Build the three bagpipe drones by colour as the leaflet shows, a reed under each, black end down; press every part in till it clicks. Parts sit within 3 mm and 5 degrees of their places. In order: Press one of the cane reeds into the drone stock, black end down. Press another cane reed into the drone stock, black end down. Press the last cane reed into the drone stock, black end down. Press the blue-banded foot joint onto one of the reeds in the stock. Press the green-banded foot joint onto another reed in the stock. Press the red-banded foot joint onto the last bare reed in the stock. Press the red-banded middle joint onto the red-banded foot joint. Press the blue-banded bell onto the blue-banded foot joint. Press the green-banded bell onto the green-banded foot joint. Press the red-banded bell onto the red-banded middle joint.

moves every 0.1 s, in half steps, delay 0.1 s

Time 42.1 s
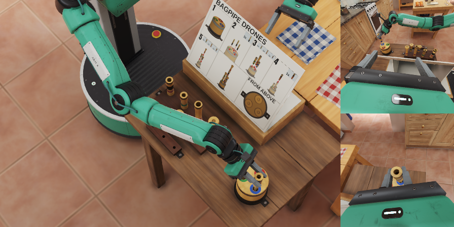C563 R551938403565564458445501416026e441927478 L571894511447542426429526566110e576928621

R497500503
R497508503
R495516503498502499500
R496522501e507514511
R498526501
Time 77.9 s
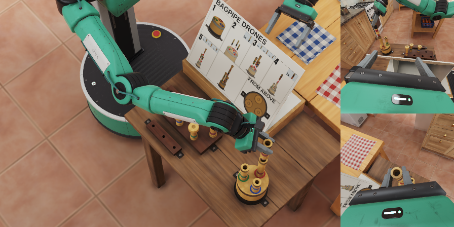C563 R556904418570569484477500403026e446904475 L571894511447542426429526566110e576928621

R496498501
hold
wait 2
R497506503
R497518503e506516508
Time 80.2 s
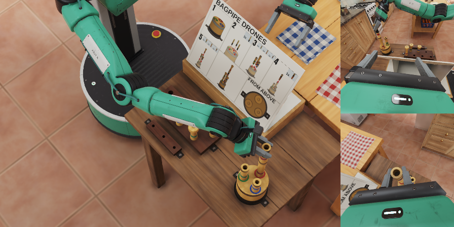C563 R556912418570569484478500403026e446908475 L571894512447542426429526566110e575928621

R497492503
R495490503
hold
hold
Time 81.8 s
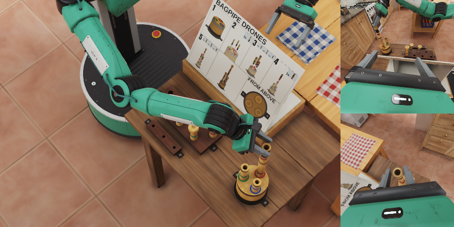C563 R554905420571569484478501403036e444907474 L572894511447542426429526566110e576928621

R401500543499502498500e419574478
R405520553501502498500e415576485
R414536558501502498500e418574494
R423546560501502498500
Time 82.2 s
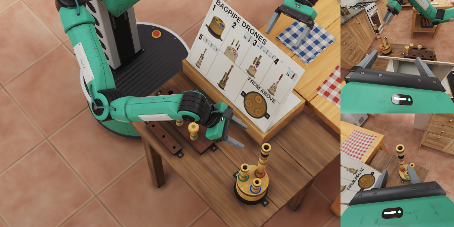C563 R534906430572568482476500403055e427921469 L571894511447542426429526566110e576928621

R429554562501502498500
R433560561501502498500
R435564562501502496500
R435564562501502496500
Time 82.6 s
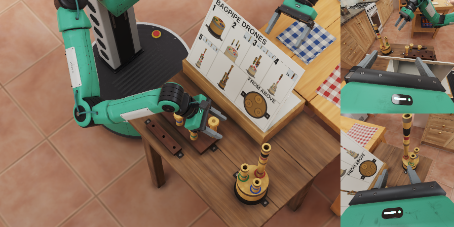C563 R519918443573566480474500403055e409936470 L571894511447542426429526566110e576928621

R437564563499502498500e426558530
R437566565499502498500
R437564563501502498500
R437564563501502498500
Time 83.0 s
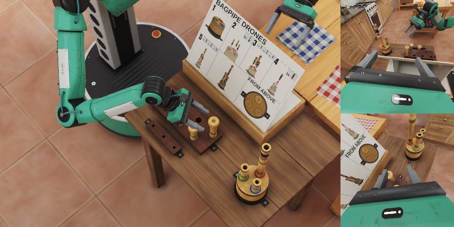C563 R505933457574564479473500404055e391948476 L571894511447542426429526566110e576928621

R439564563499502498500
R440564561499504498500
R445564559501504498500
R450562554501502498500
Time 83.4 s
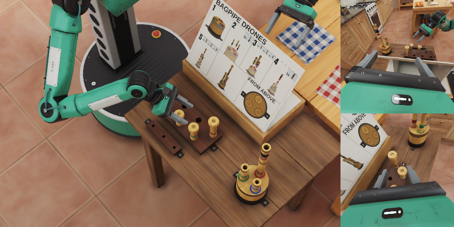C563 R492947471575562477470500404055e372956485 L571894511447542426429526566110e576928621

R463554541
R472546529501500498500
R486534519
R495522511
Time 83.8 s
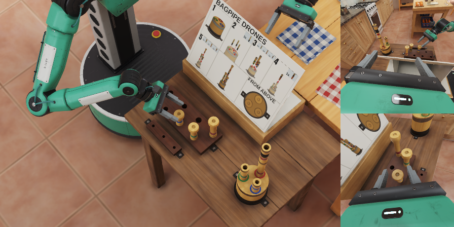C563 R485958479576561477470501405055e358960494 L571894511447542426429526566110e576928621

R499512504
hold
hold
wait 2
R499498502498502499500
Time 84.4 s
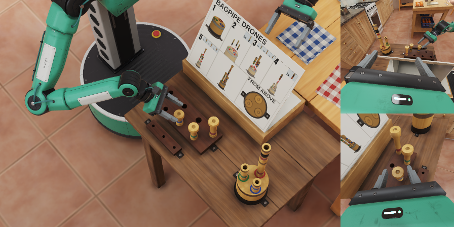C563 R485961479576561477470501405055e357961496 L571894511447542426429526566110e576928621

R501498502
R501498502500500500500
hold
hold
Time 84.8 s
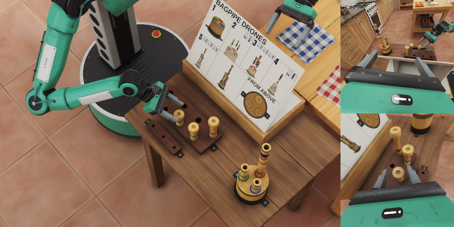C563 R485961479576561476469500405055e357961497 L571894511447542426429526566110e576928621

hold
R502510501
R506522500
R507526498
R507524498
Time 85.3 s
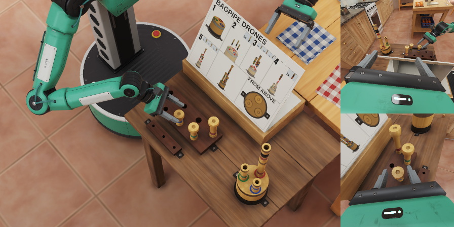C563 R486964479576561476470500405055e357963498 L571894511447542426429526566110e576928621

R504520499
R502512501
R501504502
R499500502
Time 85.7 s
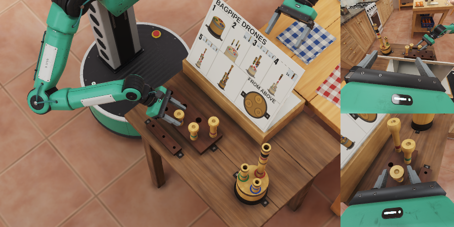C563 R487968479576561476469500405055e358964499 L571894511447542426429526566110e576928621

hold
R500498500500500500460
R499498502500500500460
R499498502500500500460
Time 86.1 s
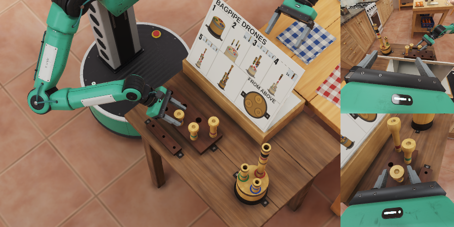C563 R487968479576561476469501405038e358964499 L571894511447542426429526566110e576928621

R498498501500500500490
R498498501500500500490
R499498502500500500490
hold
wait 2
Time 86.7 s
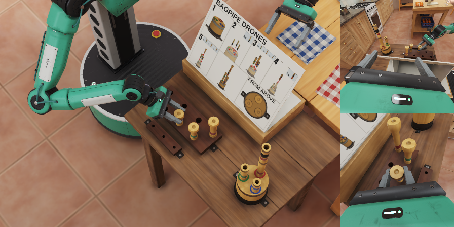C563 R487968479575561476469501405036e358964499 L571894511447542426429526566110e576928621

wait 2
R498476499
R498454499
R501436498
R506422493
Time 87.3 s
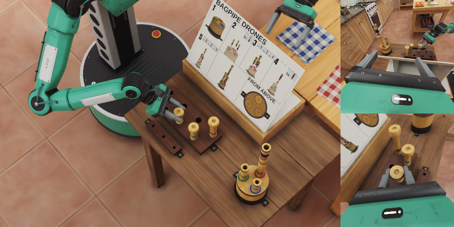C563 R487962478575561476469501405036e359963497 L571894511447542426429526566110e576928621

R515410479
R523406465
R530410450
R534420441
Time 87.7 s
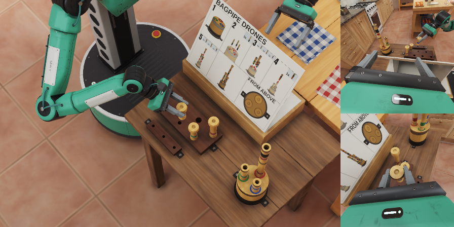C563 R492940471575561476469501405036e372956485 L571894511447542426429526566110e576928621

R538426436
R541430433
R545434428
R543438425
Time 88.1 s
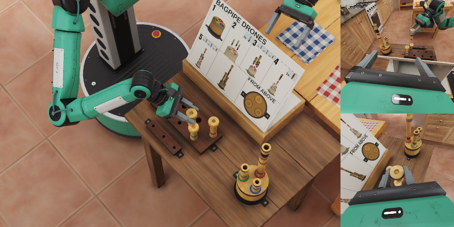C563 R500927457575561476469501405036e383949478 L571894511447542426429526566110e576928621

R543440425
R545440428
R545442428
R547442426
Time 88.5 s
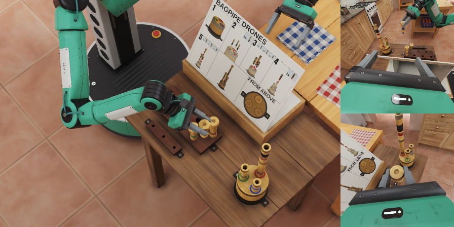C563 R510914440575561476469501405036e397939471 L571894511447542426429526566110e576928621

R552450424
R558462424e578452492
R566484426e580458499
R573502430e578460505
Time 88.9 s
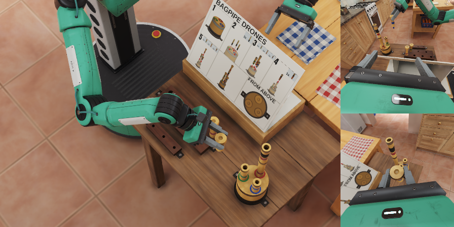C563 R525904421575562476469501405036e416926467 L571894511447542426429526565110e576928621

R575524439e576470512
R574544449498500499500
R570558461
R561560470
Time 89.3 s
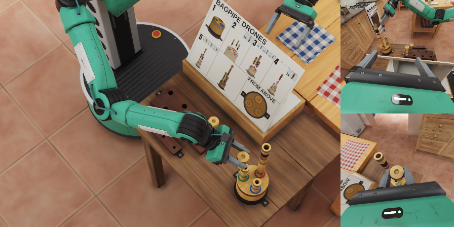C563 R539911410575561476469501405036e428920469 L571894511447542426429526566110e576928621

R548556481
R535546488
R523532492
R514520496
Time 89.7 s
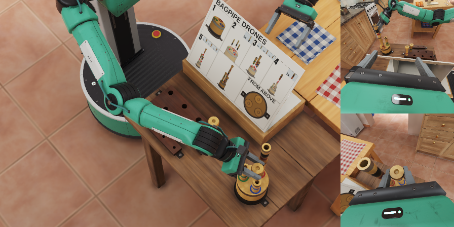C563 R550922405575561476469500405036e439918474 L571894511447542426429526566110e576928621

R504510499
hold
hold
hold
hold
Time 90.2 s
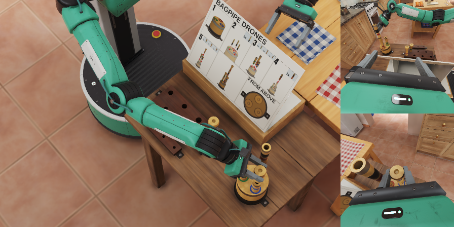C563 R551924405575561476469500405036e440917474 L571894511447542426429526566110e576928621

hold
R495498503
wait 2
R498496501
hold
R498498501
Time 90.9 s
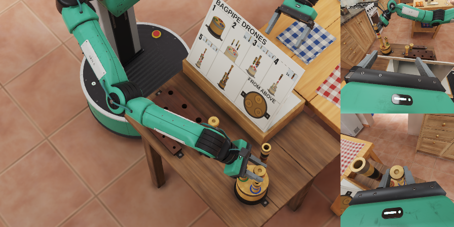C563 R551924405575561476469500405036e440918474 L571894511447542426429526566110e576928621

R498508501
R498518501502502501500
R498526501
R498528501
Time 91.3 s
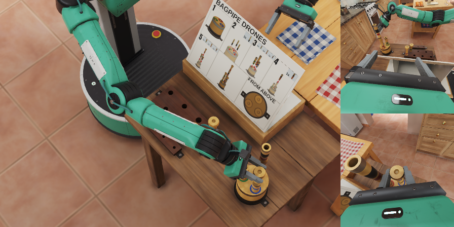C563 R551927404575562475468501405036e440918474 L571894511447542426429526566110e576928621

R498530501
R498530501501500502500
R498528501503500505500
R496538501504500507500
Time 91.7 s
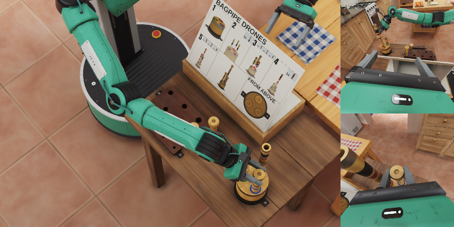C563 R551931404575561475468501405036e440920475 L571894512447542426429526565110e576928621

R496544499
R498546499506500508500
R499548498
hold
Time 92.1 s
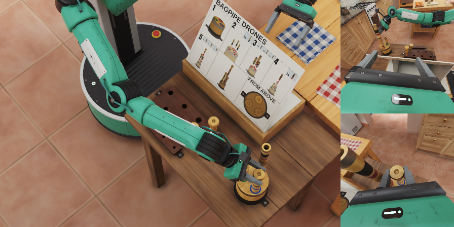C563 R551932404575562475468501405037e440920475 L571894512447542426429526565110e576928621

R496548499
hold
hold
R496528499503500505500
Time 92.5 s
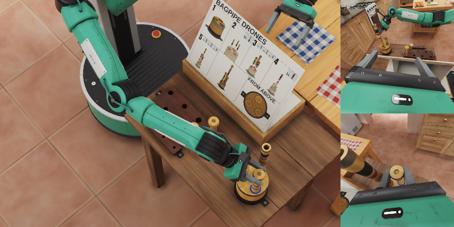C563 R551932404575562475468501405037e440920475 L571894512447542426429526565110e575928621

R498510501501500502500
R498500501500500500500
R498492501
R498490501
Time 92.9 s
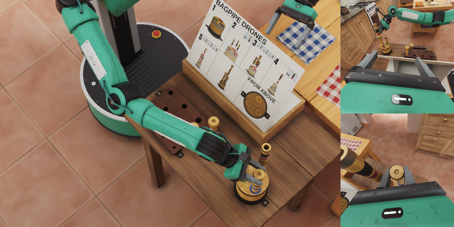C563 R551932404575562476468501405037e439920475 L572894511447542426429526566110e576928621

hold
hold
hold
R498490501499500498510
R498490501499500498509
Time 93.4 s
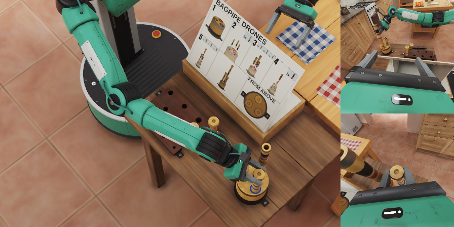C563 R551932404574562475468501405037e439920474 L571894511447542426429526566110e576928621

hold
hold
hold
hold
hold
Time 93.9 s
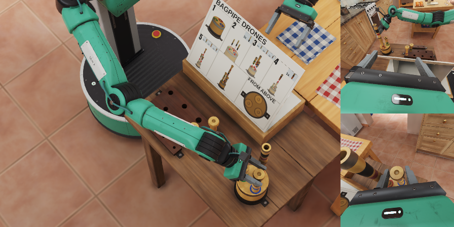C563 R551931404575561475468501405046e439920474 L571894511447542426429526566110e576928621

R493474504e510492501
R485456508
R456464527
R427486547500500500510
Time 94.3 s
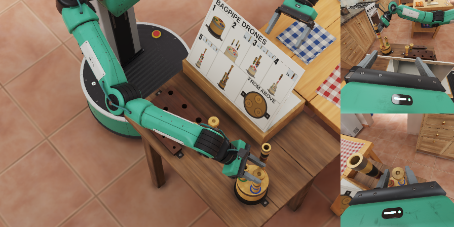C563 R549925406575561475468501405046e438920474 L572894511447542426429526566110e576928621

R416506563
R420520570502498501500e418566501
R428530574501498502500e424564509
R435536577
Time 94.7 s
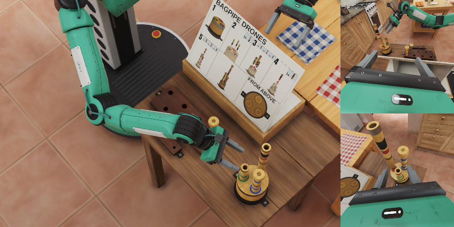C563 R532927420575562475468501405056e419934472 L571894511447542426429526566110e576928621

R437540577
R437540577
R437542579501500502500
R437544577
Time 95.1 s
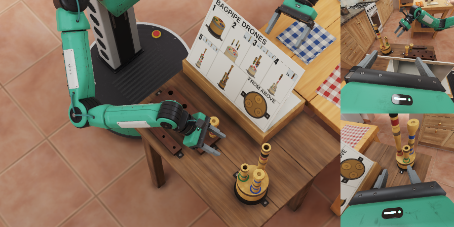C563 R517937439574562475468500405056e398948476 L571894511447542426429526566110e576928621

R439546578
R442546576e434538532
R445546571501498502500e440534534
R451544565
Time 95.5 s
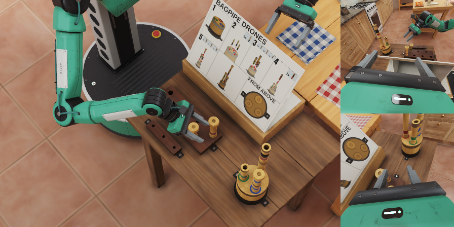C563 R505946453574563476468501405056e386954481 L571894511447542426429526566110e576928621

R461542553
R471536539
R484528525
R494520513
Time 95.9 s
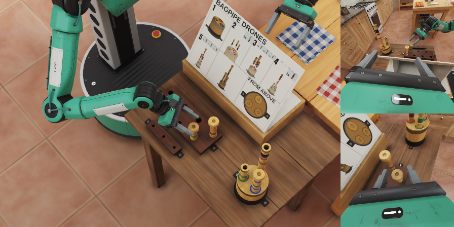C563 R498955463574564477469501405056e375959487 L571894511447542426429526566110e576928621

hold
hold
R499498502
hold
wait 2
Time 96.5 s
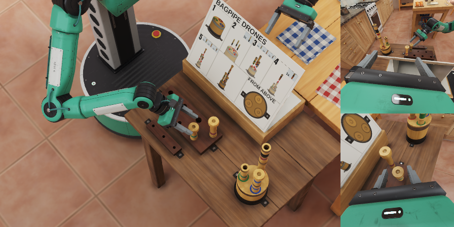C563 R498957464573564477469501405056e373960488 L571894511447542426429526566110e576928621

R500498500
hold
hold
R499498502
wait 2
R504510501
R506522500
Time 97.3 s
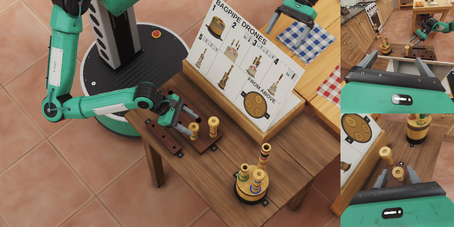C563 R498957464573564477469501405056e373960488 L571894511447542426429526566110e576928621

R506528500
R506526500
R506520500
R504512499
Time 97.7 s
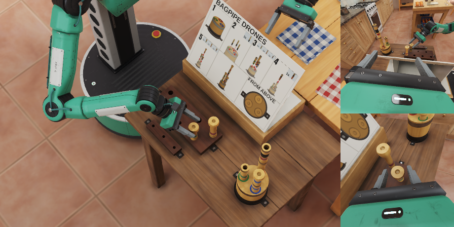C563 R500963464574564477469501405056e374962490 L571894511447542426429526566110e576928621

R500504500
hold
hold
R499498502499500502460
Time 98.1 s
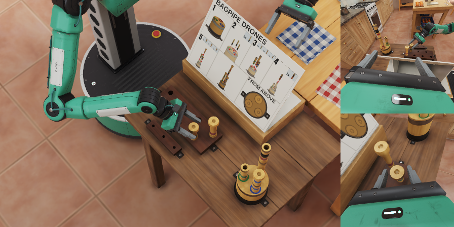C563 R500964463573564477469501405056e374962490 L571894511447542426429526566110e576928621

R499498502499500502460
R499498502500500500460
R499500502500500500490
R498500501500500500490
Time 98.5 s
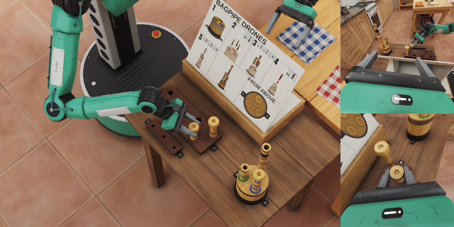C563 R500964463573564477469500405037e374962490 L571894511447542426429526566110e576928621

R498500501500500500490
hold
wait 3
R499478502
R500456500
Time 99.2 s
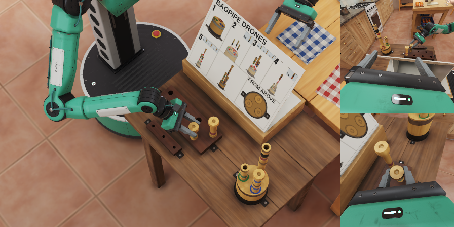C563 R500964463573564477469500405037e374962490 L571894511447542426429526566110e576928621

R503436497
R507424492
R516416480
R529412467
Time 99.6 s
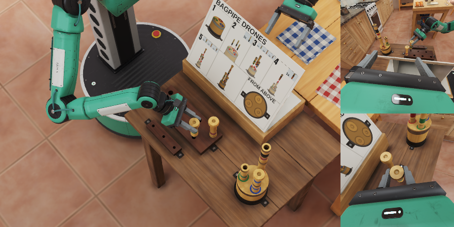C563 R501952463573564477469500405037e379958485 L571894511447542426429526566110e576928621

R541418454
R550426446
R553436441
R556442438499500498500
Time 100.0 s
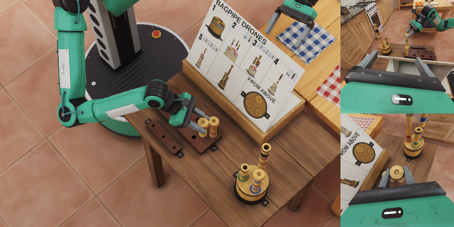C563 R510935452573565477469501405037e393950477 L571894511447542426429526566110e576928621

R558448434
R558452432
R560456432
R560458432e580452493
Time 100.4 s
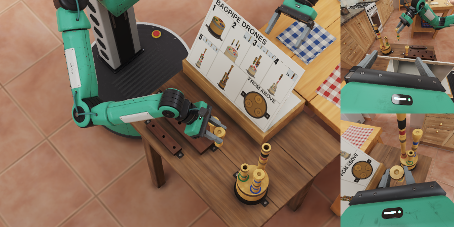C563 R524922436573564477469501405037e412936471 L571894511447542426429526566110e576928621

R558462434
R553468441
R544478451
R535488460
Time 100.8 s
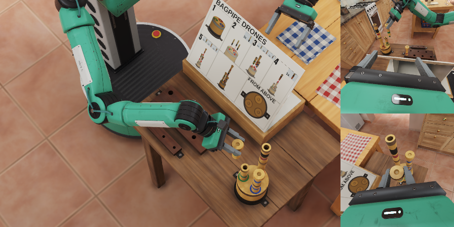C563 R536915423573564477469501405037e424928470 L571894511447542426429526566110e576928621

R521498473
R510506486
R502506494
R498502499
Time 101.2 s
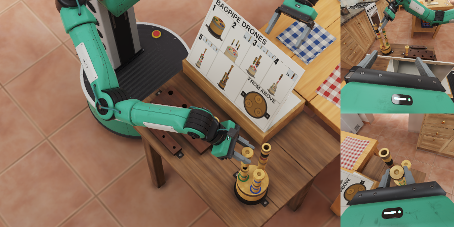C563 R542914416573564476469500405037e430923471 L571894511447542426429526566110e576928621

hold
hold
R498508501502500501500
R498518501
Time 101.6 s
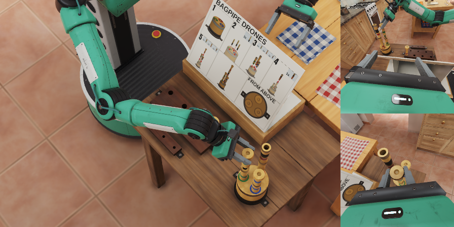C563 R542915416573564476469500405037e430923471 L571894511447542426429526566110e576928621

R498526501
R498528501
R498532501501500502500
R498530499503500503500
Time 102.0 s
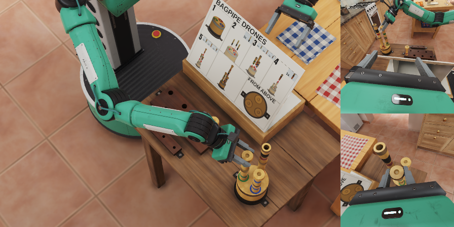C563 R542921416573564477469501405037e429926472 L571894511447542426429526566110e576928621

R498526499503500505500
R498536499
R499542498504502507500
R499546496
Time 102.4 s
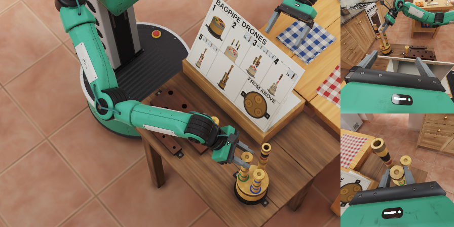C563 R541922416573564476469501405037e429926472 L571894512447542426429526565110e576928621

R499546498505500510500
hold
hold
hold
